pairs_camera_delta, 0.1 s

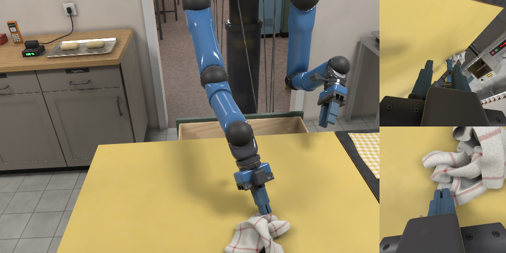R 210 231 953, 32 95 -2, -89 30 -33, 2. L 464 -16 1152, -31 90 -32, 21 -26 -94, 34. Base. Camera 1547, -7 -84 -54

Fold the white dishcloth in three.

R: position x=+0 y=-2 z=-2 rotation rx=+0.0 ry=+0.1 rz=-0.1 grip=+2 | L: position x=+0 y=-2 z=-2 | base forward=+0 left=+0 turn_left=+0.0
